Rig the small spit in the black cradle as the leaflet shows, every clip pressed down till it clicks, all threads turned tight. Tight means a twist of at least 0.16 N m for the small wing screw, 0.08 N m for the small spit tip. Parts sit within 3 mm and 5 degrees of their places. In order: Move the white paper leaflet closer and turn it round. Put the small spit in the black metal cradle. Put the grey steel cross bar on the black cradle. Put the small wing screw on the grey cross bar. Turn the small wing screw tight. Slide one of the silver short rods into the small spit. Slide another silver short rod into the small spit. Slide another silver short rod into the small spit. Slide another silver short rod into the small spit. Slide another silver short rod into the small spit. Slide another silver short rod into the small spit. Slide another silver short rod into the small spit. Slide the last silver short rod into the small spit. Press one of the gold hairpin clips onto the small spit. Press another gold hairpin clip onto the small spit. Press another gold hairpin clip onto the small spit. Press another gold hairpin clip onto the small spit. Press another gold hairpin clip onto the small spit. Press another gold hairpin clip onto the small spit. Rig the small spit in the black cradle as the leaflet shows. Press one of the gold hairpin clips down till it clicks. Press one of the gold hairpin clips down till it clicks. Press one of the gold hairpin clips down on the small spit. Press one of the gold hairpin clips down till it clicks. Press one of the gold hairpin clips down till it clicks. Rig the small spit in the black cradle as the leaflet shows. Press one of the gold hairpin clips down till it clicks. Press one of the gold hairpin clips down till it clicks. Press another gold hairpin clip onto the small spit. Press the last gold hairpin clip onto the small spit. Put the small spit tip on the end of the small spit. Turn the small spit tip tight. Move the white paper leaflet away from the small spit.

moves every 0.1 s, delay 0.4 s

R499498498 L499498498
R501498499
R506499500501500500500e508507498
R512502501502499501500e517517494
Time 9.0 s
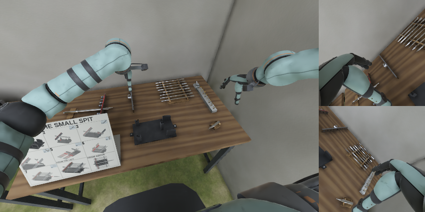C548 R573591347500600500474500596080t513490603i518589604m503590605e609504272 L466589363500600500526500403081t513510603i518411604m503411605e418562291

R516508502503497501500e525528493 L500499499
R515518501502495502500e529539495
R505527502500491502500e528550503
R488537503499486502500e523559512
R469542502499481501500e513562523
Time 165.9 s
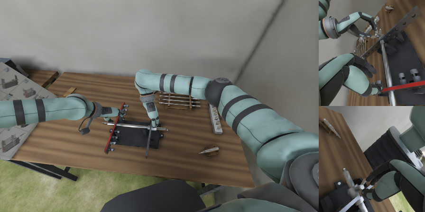C550 R496628331500600500523500403017t512523604i518553605m504554606e550571322 L451628333495598521408504460026t512480604i518441605m503441605e387550271

Rt505503500i500505501
R502512499498503499500t506503500
R502513498498513499500i500505502
R502512498499521500500t506503500
R502512498498515500500t506503500
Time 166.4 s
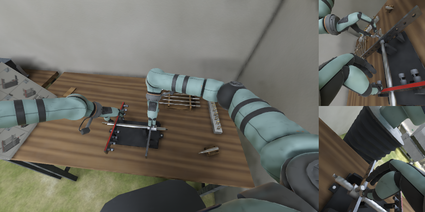C550 R496628331499600502480501402017t510524605i518552605m504554606e560573321 L451628333495598521408504460026t512480604i518441605m503441605e387550271

R502512498498506500500t507504500i500506502
Ri500507502
hold
Rt507505500i500508502
R503513498
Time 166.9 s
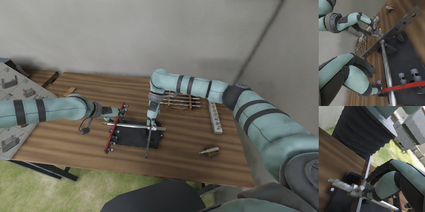C550 R495628331499600501462501408017t511523605i518552605m504554606e565574320 L451628333495598521408504460026t512480604i518441605m503441605e387550270

Rt507506499i501509502
R503513498498508499500
R504514497498519499500i501509502
R504514497499519500500 L501499500
R504513497499510500500t508506499i500510502
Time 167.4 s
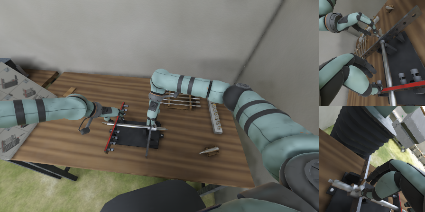C550 R495628330499600502461501408017t512523605i517552605m504554606e566574320 L451628333495598521408504460026t512480604i518441605m503441605e387550270

Rt509507499i500511502
R503513498
Rt507506499i501512503
R503513497499508500500i501512503
R504513498499519499500t499500500i501514503
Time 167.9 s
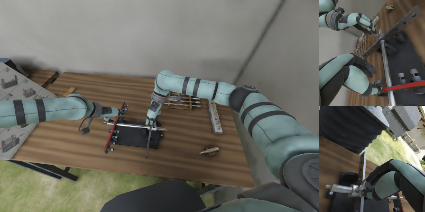C550 R496628330499600501443501418016t512524605i518551605m504554606e571575319 L451628333495598521408504460026t512480604i518441605m503441605e387550270

R504512499500519499500t495496501i501516504
R504512499500510500500t494495501i501518504
Ri502519504
Ri502521504
R503512499501501499500i502522504
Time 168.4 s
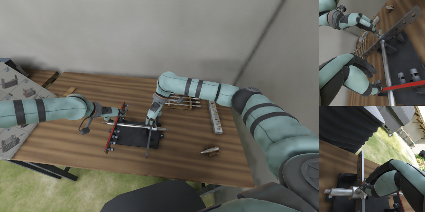C550 R496628330499600500432499426009t519529604i517549604m504554606e575576318 L451628333495598521408504460026t512480604i518441605m503441605e388550271

R503512499i502523504
Ri502524504
R502512499501512498500i502524504
R502513498501533498500i502525504
R502513498500535499500i502526503
